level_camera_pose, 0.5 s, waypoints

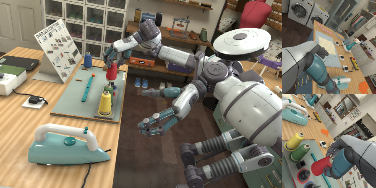R -68 436 989, -32 94 11, -82 -22 -53, 37, tips 21 28 153, 34 86 155, 9 85 154. L 79 360 518, -89 43 13, 3 -22 97, 119, tips 21 14 152, 30 -130 154, 6 -130 154. Base. Camera 1523, 9 51 85, 98 -18 0
R483609497468594511418478447037t500500500i500500500m500500500 L520590380411543513503478597119t500500500i500500500m500500500 B500500500

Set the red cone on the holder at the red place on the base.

R483615497467594511418478447023t501513497i499494499m500495498
